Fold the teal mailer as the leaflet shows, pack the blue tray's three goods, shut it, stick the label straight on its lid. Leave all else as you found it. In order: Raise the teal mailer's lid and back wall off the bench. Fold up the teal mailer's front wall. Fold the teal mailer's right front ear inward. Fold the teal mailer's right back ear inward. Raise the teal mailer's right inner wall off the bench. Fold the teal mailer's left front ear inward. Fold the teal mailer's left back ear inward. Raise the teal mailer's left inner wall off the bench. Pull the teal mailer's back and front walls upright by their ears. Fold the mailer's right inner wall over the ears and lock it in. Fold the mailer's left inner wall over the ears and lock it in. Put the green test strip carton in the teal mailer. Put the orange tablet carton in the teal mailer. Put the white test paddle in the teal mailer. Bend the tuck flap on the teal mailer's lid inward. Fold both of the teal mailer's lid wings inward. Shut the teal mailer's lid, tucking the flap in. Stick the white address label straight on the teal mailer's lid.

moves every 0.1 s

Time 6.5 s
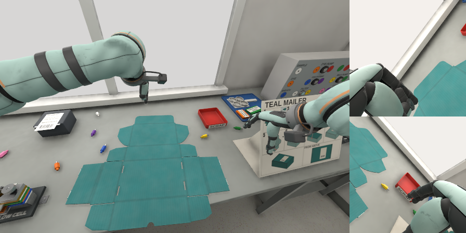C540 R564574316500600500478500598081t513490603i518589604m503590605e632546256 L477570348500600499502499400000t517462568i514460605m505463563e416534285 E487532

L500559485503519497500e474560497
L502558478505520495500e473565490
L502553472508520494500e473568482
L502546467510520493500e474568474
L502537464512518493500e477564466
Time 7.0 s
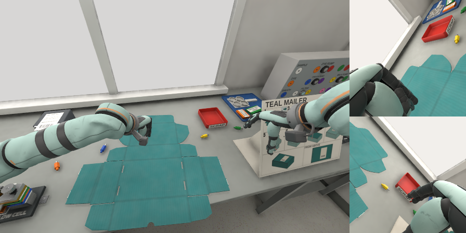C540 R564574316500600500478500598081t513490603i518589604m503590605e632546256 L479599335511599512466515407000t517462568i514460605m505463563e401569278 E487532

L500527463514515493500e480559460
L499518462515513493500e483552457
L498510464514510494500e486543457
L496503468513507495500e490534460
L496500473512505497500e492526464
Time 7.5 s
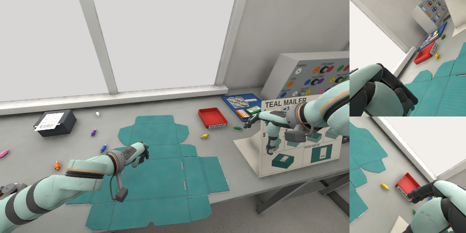C540 R564574316500600500478500598081t513490603i518589604m503590605e632546257 L479606318525591532452541422000t517462568i514460605m505463563e392595255 E487532

L497499479510503498500e495518472
L498497486506502498500e497511481
R500499499 L498498493503501499500
L499499497
hold
hold
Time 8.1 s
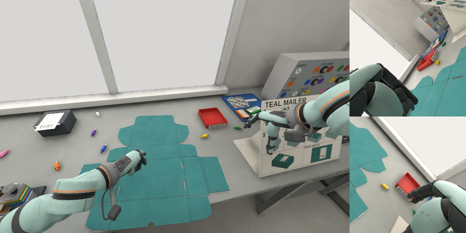C540 R564575317500600500478500598081t513490603i518589604m503590605e632546257 L478605312528587541451550429000t517462568i514460605m505463563e391601246 E487532

hold
hold
hold
L499498498
L499497498
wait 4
Ri498500500m500490501
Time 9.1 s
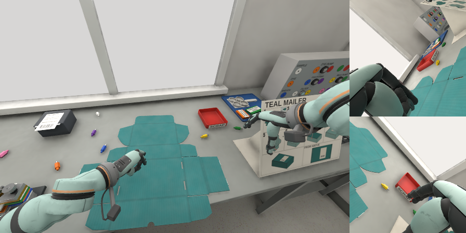C540 R564574317500600500478500598081t513490603i518589604m503590605e632546257 L478605312528587541451550429000t517462568i514460605m505463563e390601246 E487532

Ri497500500m500463490
Ri496500500m501450470
Ri496500500m502460461
Ri498500500m502480468
Ri499500500
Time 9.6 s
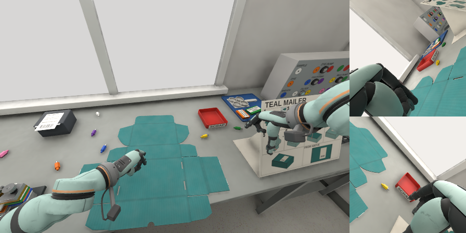C540 R564574317500600500478500598061t513490603i513588604m505538570e632546257 L478605312528587541451550429000t517462568i514460605m505463563e390601246 E487532

Rm500498494
Rm500500496
hold
R500499501500501501500
R501500504499503503500e500505503
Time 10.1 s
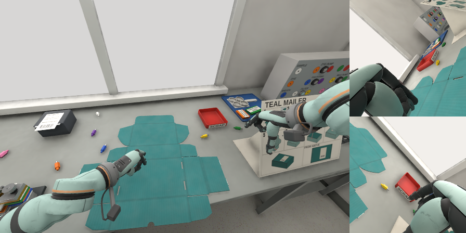C540 R564575317499600500480500598061t513489603i513589604m505537563e632546257 L478605312528587541451550429000t517462568i514460605m505463563e390601246 E487532

R502502507498505505500e500510505
R502504511497506507500e499512507
R501506515496508509500e498516511
R498508518494509511500e497520515 Le500500500
R494511521493508512500e494521519
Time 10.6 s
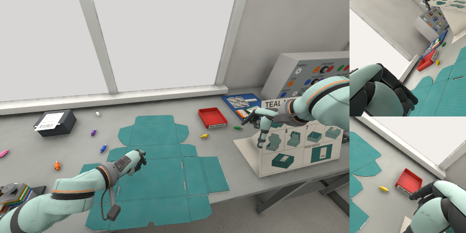C540 R564579325481598492493507600061t513489603i513589604m505537563e632554262 L478605312528587541451550429000t517462568i514460605m505463563e390601246 E487532

R489514523492508511500e492523524
R483517524491508511500e487524530
R475519525490506510500e483520534
R468519524490505507500
R462518523490503504500e473510542
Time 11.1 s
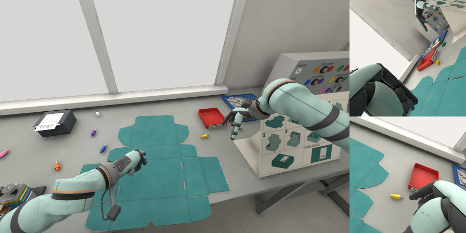C540 R550589339463590477502526597061t513489603i513589604m505537563e623564279 L478605312528587541451550429000t517462568i514460605m505463563e390601246 E487532

R458518521491502501500e469504543
R456516518493502498500e466496542
R457513516494501495500e464489540
R461510515496501492500e462484537
R466506514499501489500e462479532
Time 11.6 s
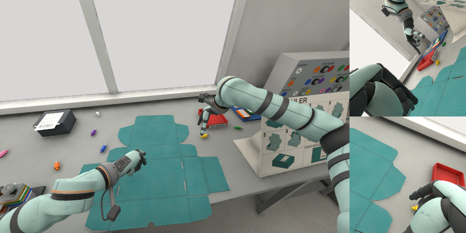C540 R530597348469589466506538592061t513489603i513589604m505537563e605560301 L478605312528587541451550429000t517462568i514460605m505463563e391601246 E487532

R473503513502501488500e464475526
R480500512504502488500e468474520
R487496512505503488500e471475515
R492494512505503489500e475477511
R495494510505502492500e479480508
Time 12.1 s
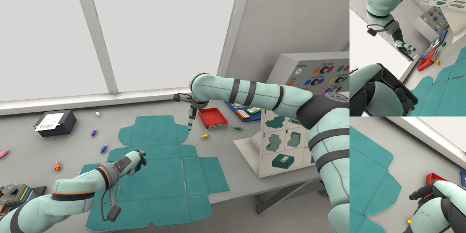C540 R521598356490596473519529594061t513489603i513589604m505537563e589546311 L478605312528587541451550429000t517462568i514460605m505463563e391601246 E487532

R497494508504502494500e485486505
R499495505503501496500e490492503
R500497501
hold
hold
hold
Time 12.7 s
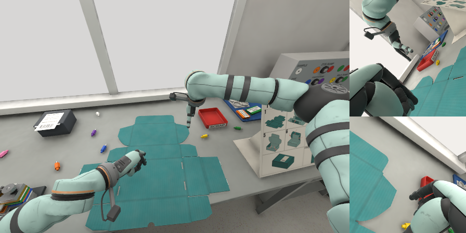C540 R520597359495597476521525595061t513489603i513589604m505537563e585542312 L478605312529587541451550429000t517462568i514460605m505463563e391601246 E487532

hold
hold
R500497498
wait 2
R500507506t500501500i500499500 L500516499
R499516513t500506501i500494501 L500532499
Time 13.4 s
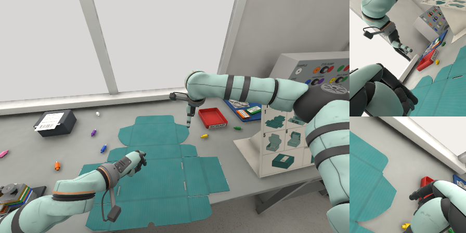C540 R520598360495597476521525595060t513490603i513588604m505537563e584543313 L478608312529587541451550429000t517462568i514460605m505463563e391602244 E487532

R499520516t500510499i500489496 L499537499500501500500
R499519516501501500500t500512494i500486490 L499536499
R499519516t500513488i500487487 L500529499
R499519516t501512493i500494498 L500520499
R499519516t500516497i501488499m500500498 L500513499
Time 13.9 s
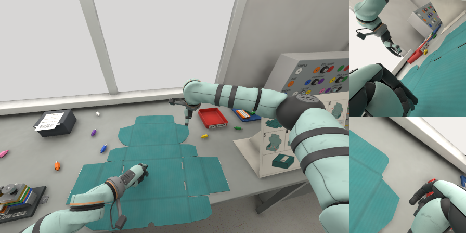C540 R519609369495597476522525594034t513507595i513570594m505537563e579551315 L478625312529587541450550429000t517462568i514460605m505463563e393609236 E487532

R499519516t500501497i500499497m500499500 L500509499
R499519516t499503499i500497498m500500499 L500506499
R499519515t501511497i501490497m500500498 L500504499
R498519516t499497497i499503498m500500501 L501506499
R498518515t500501500i500497498m500499500 L501507500
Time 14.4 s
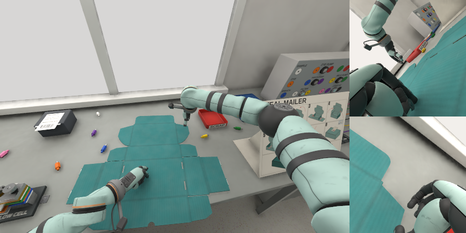C540 R519621379494597476522525594018t513518593i514561593m505537561e571559317 L478628312529586541450551430000t517462568i514458605m505463563e394610235 E487532

R500512509t499491498i499509498m500500502
hold
R501499501
Rt500498499 Li501504499
R501500501
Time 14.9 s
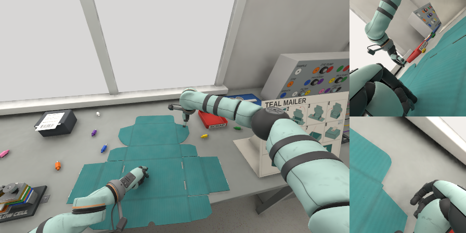C540 R518624382494597477522524595031t512509591i513569591m505537563e568562317 L478628312530586542450551430000t517462568i514458605m505463563e394610235 E487532

R501506501 Li501505498
R500512501 L502507501
R500513500 Li501505498
R500509498
R500504496
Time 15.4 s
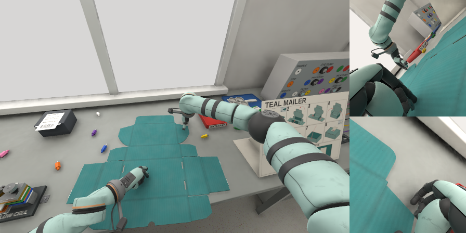C540 R518629382494597477522524595031t513509591i513570591m505537563e567565317 L478628312530586542451551430000t517462568i514457605m505463563e394610234 E487532

R499500493
R499499492 Li501506498
R499499493
R499498496i500500501 Li501507498
R500498498
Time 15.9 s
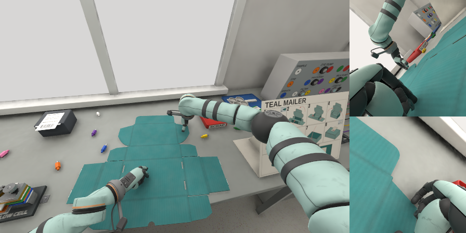C540 R517629379495597477522524595032t513509591i513572591m505537563e569564317 L478628312530586542451551430000t517462568i514458605m505463563e394610234 E487532

R500498499 Li501507497
Ri500496500
hold
Ri500496500 L501507500i501505498
R500498498
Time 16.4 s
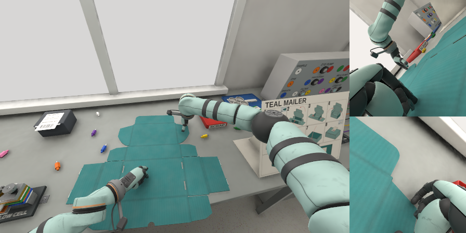C540 R517629378495597477522524595032t513509591i512572592m505537563e569564316 L478628312530586542450551430000t517463568i514460605m505463563e394610234 E487532

R500494496498500500500i500495500
R499488494496500501500i501495499
R499482494494500501500i501493499
R499478495492500502500 Li501504498
R498477495491500502500i501490498
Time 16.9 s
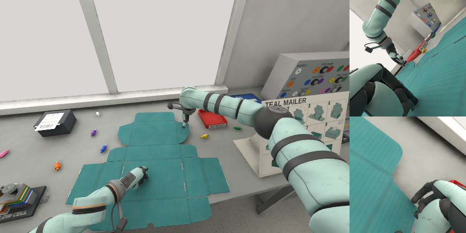C540 R517621376492594467522533592034t513509591i512574592m505537563e569561317 L478628312530586541450551430000t517463568i515461604m505463563e394610234 E487532

R498477494492500502500 Li501504498
R498477492493500502500i502489498
R498477491493500502500i502488498 Li500502499
R498478490492499502500i502488498 Li500501500
R498481490492499502500i502488499
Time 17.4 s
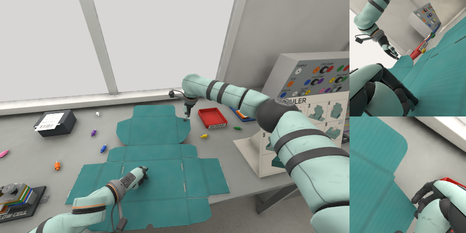C540 R517609372489589455521546586030t513509591i513567590m505537563e569555317 L478628312530586541450551430000t517463568i515462604m505463563e394610234 E487532

R498483490494499502500i502488499
R500487495496500501500i499503501 Li500503499
R501503504498500500500i499507502 Li500503499
R501518514502500499500
R502526521505500499500
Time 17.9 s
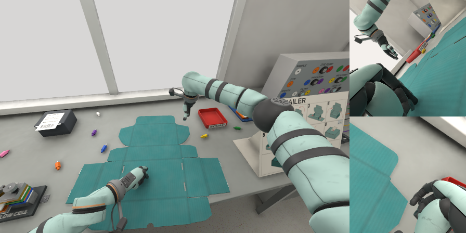C540 R517611375489588453520548585031t513509591i513568592m505537563e566555318 L478628312530586541450551430000t517463568i515460604m505463563e394610235 E487532

R503529523507500499500i500502500 L500508502
R502531519507500498500
R501530514507500498500
R500519508 Li500502499
hold
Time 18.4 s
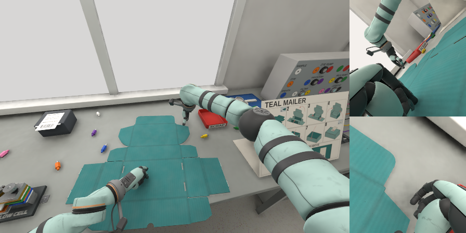C540 R518624382491592461521539589032t513509591i513570592m505537563e559563318 L478628312530586541450551430000t517463568i515460604m505463563e394610235 E487532

R501500501501500500500
Li500501500
hold
hold
R500500501
Li500502499
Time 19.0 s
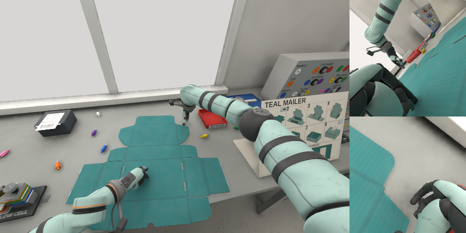C540 R518624383491592462521539590032t513509591i513570592m505537563e559564318 L478628312530586541450551430000t517463568i514460605m505463563e394610235 E487532

hold
hold
R502506497506501499500 L500509502i500502499
R504512494511501497500e523499499 L500511502i500502499
R503512493510501497500
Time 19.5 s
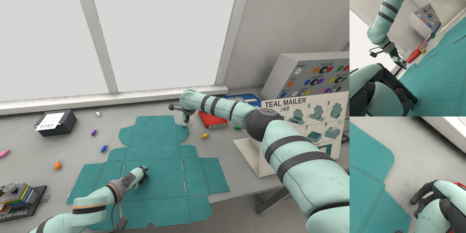C540 R519628382494596472523528593032t513509591i513570592m505537563e565563318 L478628312530586542450551430000t517463568i514460604m505463563e394610235 E487532

R500510494507500499500
R498506494 L500511502i500502499
R498502493501500500500
R498502493
R499502495 Li500501499
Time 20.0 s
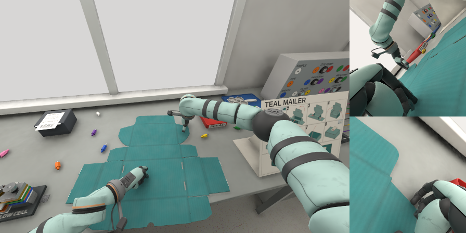C540 R518629378494597478523523595032t513509591i513570591m505537563e569563317 L478628312530586542451551430000t517463568i514460605m505463563e394610235 E487532

R499501496i499500501 Li500501499
hold
R500502498 Li500500499
Li500500499
Ri500497501 Li500499499
Ri500496501
R500502499498500500500 Li500498500
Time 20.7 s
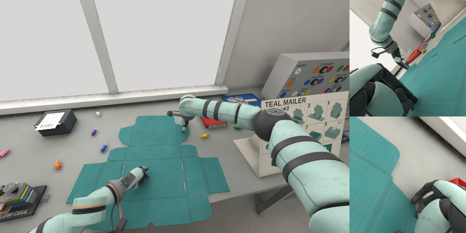C540 R518629378494597478523523595033t513509591i512572591m505537563e570563317 L478628312530586542451551430000t517463568i514459605m505463563e394610235 E487532

R500501499493500501500 Li499498500
R500500500488500503500i500495501
R500499500486500503500 Li499498500
R499499499487500503500i500494501 Li499497500
R499499498490500503500 Li499497500
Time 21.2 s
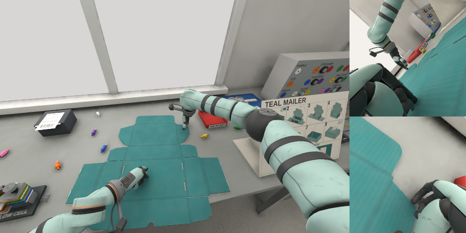C540 R518627378490591460522541589033t513509591i512573592m505537563e564564318 L478628312530586542451551430000t517463568i514459605m505463563e394610235 E487532

R499497498493500502500 Li499496500
R499496498495500501500i501492500 Li499496500
R499495498i501491499 Li499496500
R499496498i501490499 Li499495500
Ri501489499 Li499495500
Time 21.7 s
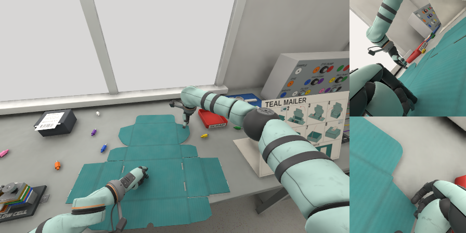C540 R518626377489589456522545586033t513509591i512573592m505537563e562563318 L478628312530586542450551430000t517463568i514459605m505463563e394610234 E487532

Ri502489498
Li499495501
Ri502488498 Li499494501
R498499497498499501500i502488498 Li499494501
R498493496 Li499494501
R499486495497500501500
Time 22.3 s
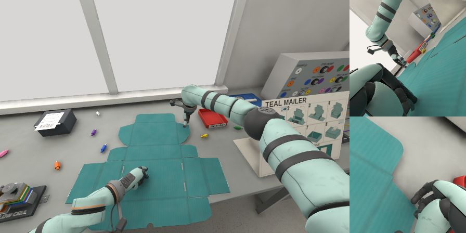C540 R518624377489589455521546586033t513509591i513572592m505537563e563562318 L478628311530586542450551430000t517463568i514459605m505463563e394610234 E487532

R499482494i502487498 Li499493501
R498482493497500501500i502487497 Li499493501
R498482492496500501500i502486497
R498482491496499501500 Li498492501
R498483490496499501500 Li498492501
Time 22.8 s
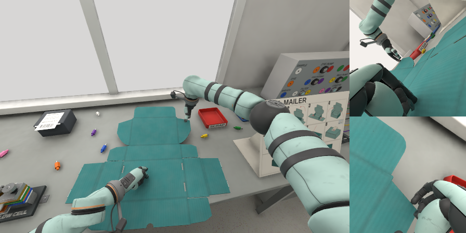C540 R519613375488587452522550584032t513509591i513570590m505537563e565557318 L478628311530586541450551430000t517463568i514459605m505463563e394610234 E487532

R497483489496499501500 Li498492501
R497484489496499501500i501488500 Li498492501
R498485489496499501500 Li498492501
R498487489496499501500i501492501 Li498492501
R498492492i500495502 Li498492501
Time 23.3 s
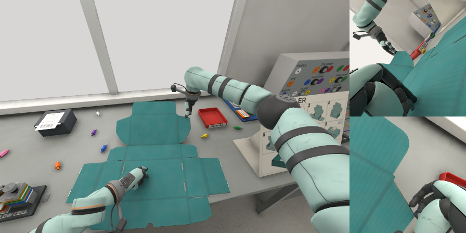C540 R518604371487584448521554582028t513509591i514562590m505537563e568552318 L478628312530586542450551430000t517463568i514458605m505463563e394610234 E487532

R498506501501500500500i500497502
R499521510505500499500i500499502 Li498492501
R500530516507499499500i499501502
R501533518508499498500i499502502
R501534516508500498500i500502501
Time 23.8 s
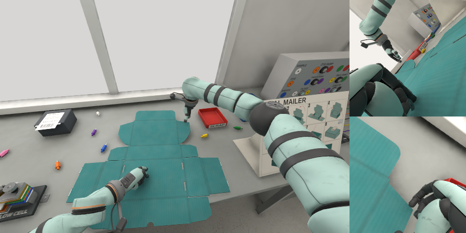C540 R519617378490590458522543587029t513509591i513565593m505537563e565558318 L478628312530586542450551430000t517463568i514456606m505463563e394610235 E487532

R500532514507500499500i500503500
R500520509i500504499 Li499495500
R501507503i500504499 Li499496500
Li499496500
Li499497500
Li499497500
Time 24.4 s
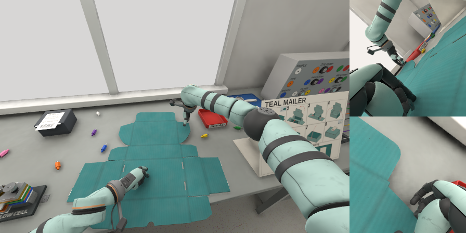C540 R519624381490592462523539589031t513509591i513570592m505537563e563563318 L478629312530586542450551430000t517463568i514455606m505463563e394610235 E487532

Li499497500
R501501501 Li500498500
Li500498500
Li500499499
R501500501 Li500499499
Li500499499
Li500499499
R500503500501500500500 L501509503i500500499
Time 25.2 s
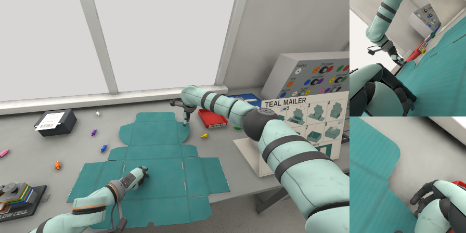C540 R519624381490592462523539589032t513509591i513570592m505537563e562563318 L478628312530586542451551430000t517463568i514456606m505463563e394610234 E487532

R500508499 L501508503i500500499
R500509496501500499500 Li500500499
R499506493 Li500500499
R499501493
R500498495e504495500 Li500499499
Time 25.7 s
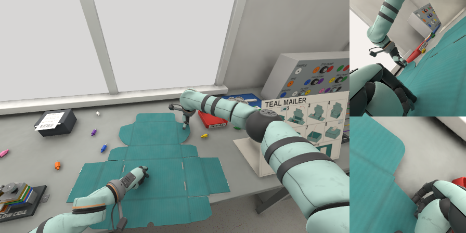C540 R518627378491593464523537590032t513509591i513570592m505537563e565564317 L478628312530586542450551430000t517463568i514457605m505463563e394610235 E487532

R500498497 Li500500499
Li500500499
Li500500499
Li500500499
Li500500499
R500498500 Li500500499
R500494498 Li500500499
R500488497 Li500500499
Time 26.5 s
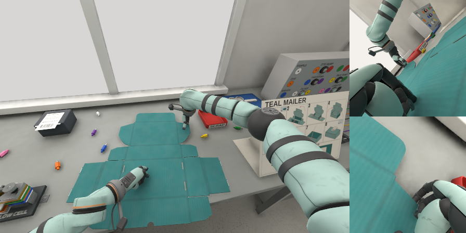C540 R518626377491593464523537590032t513509591i513570592m505537563e566562318 L478628312530586542450551430000t517463568i514457605m505463563e394610235 E487532

R500482497499500501500 Li500500499
R500476496497500501500 Li500500499
R501471494496500501500 Li500500499
R501468491496500501500 Li500500499
R501466487495500501500 Li500500499
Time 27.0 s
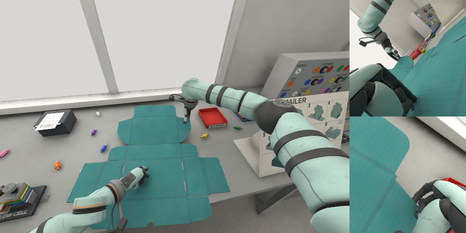C540 R518614375490591460522541589032t513509591i513570592m505537563e570555318 L478628312530586542450551430000t517463568i514457605m505463563e394610235 E487532

R501463483494500501500i499499499 Li500500499
R501461479494500501500 Li500500499
R501462473493500502500 L500508501i500500499
R502463468492500502500i500498499 Li500501499
R502466463493500502500i500497499 Li500501499
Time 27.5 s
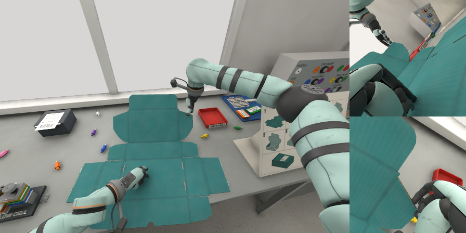C540 R518593360487586450521552583032t513509591i512572591m505537563e577543315 L478628312530586542450551430000t517463568i514457605m505463563e394610234 E487532

R502471457494500501500 Li500501499
R502477453494500501500i500497500 Li500501499
R502483451494500501500i500497500 Li500501499
R502489450495499501500i500497500 Li500501499
R502496449496499501500i500497500 Li500501499
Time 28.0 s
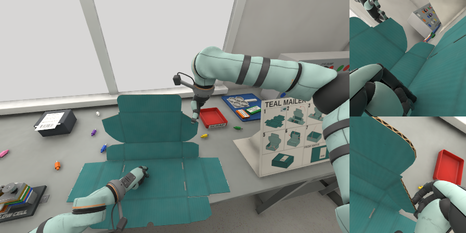C540 R520582338485581444520558579032t513509591i513570591m505537563e589533309 L478628312530586542450551430000t517463568i514457605m505463563e394610234 E487532

R502502451496500501500 Li500502499
R502507453496500500500i500498501 Li500502499
R501513455496500500500 Li500502499
R501517458496500501500 Li500502499
R502519463 Li500502499
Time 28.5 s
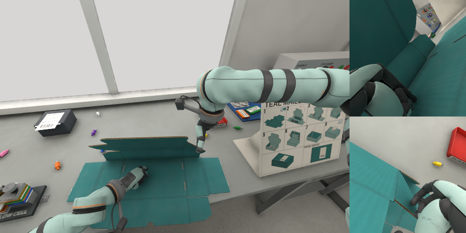C540 R521586309484578439519563575031t513509591i513568592m505537563e597532305 L478628312530586542450551430000t517463568i514457605m505463563e394610235 E487532

R502520470 Li500502499
R501516478i500501500 Li500502499
R500511486 Li500502499
R500506493i499502500 Li500502498
Li500502498
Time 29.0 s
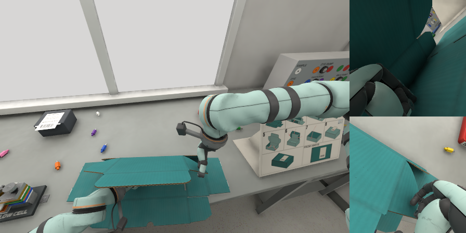C540 R521594299484577439519563575031t513509591i513568591m505537563e598534305 L478628312530586542450551430000t517463568i514457605m505463563e394610235 E487532

Ri499502501 Li500503498
R500499500 Li500503498
hold
Ri500502500
Li501503498
R499499499
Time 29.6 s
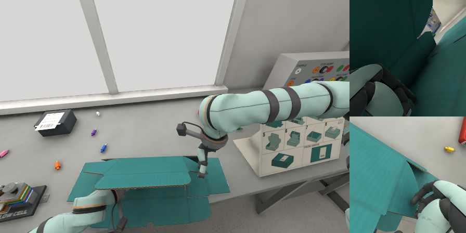C540 R521594299484577438519564575032t513509591i513570592m505537563e598534305 L478628312530586542450551430000t517463568i514457605m505463563e394610235 E487532

Li501503498
hold
Li500503498
Ri500499500 Li500503498
R500498503 Li500503498
R499487515501500499500
R498477529503500499500 Li501503498
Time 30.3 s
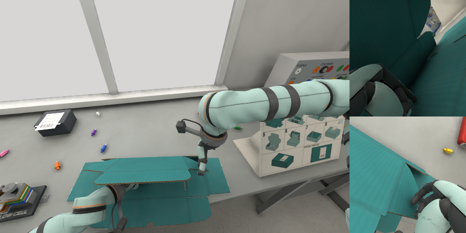C540 R521592301485578439519563575032t513509591i513570592m505537563e597533305 L478628312530586542450551430000t517463568i514457605m505463563e394610235 E487532

R498475540505500499500 Li501503498
R499477548507500499500 Li501503498
R501484553507500498500i500499500 Li500503498
R503491554507500498500e491506508 Li500503498
R509499549508500498500 Li500504498
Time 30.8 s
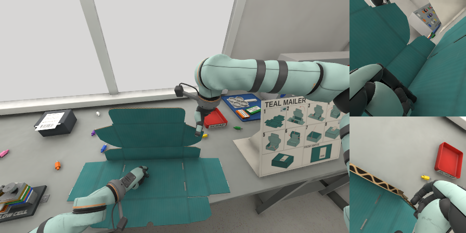C540 R521582328487584447521554581031t513509591i513570592m505537563e593531307 L478629312530586542451551430000t517463568i514457605m505463563e394610235 E487532

R516505539510500498500
R523507517512500497500
R528508495514500497500
R525513471516500496500
R519518457516500496500
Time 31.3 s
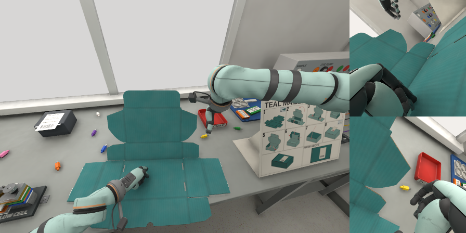C540 R533588332492595469523532592031t513509591i513569592m505537563e602534301 L478629312530586542450551430000t517463568i514457605m505463563e394610234 E487532

R510512470510500497500
R503504490 Li501503498
Ri500501500 Li501503498
Li501503498
L500509501i500503498
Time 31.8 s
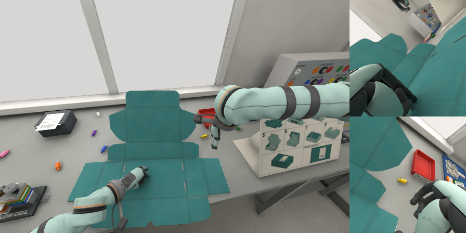C540 R536591325494597477524524594032t513509591i513570592m505537563e606534298 L478629312530586542451551430000t517463568i514457605m505463563e394610235 E487532

Li500503498
R500500500e500499500 Li500503498e502497499
Re499497500 L500510501e504493497
R500500500e499494500 Le506490495
Re499493500 Li500503498e507489494
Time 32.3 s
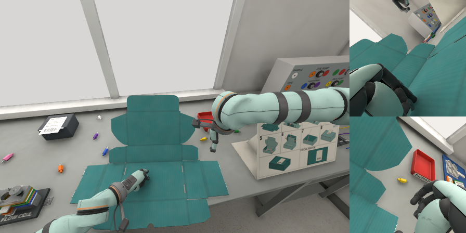C539 R536596328495597477524524594032t513509591i513570592m505537563e605537301 L477634315530586542451551430000t517463568i514458605m505463563e394612236 E487532

Re498492500 Li500503498e508488493
Re498492500 Li500503498e509487492
Re498492499 Li500503498e509486493
Re498492499 Li500502498e510486494
Re498492499 Le510486494
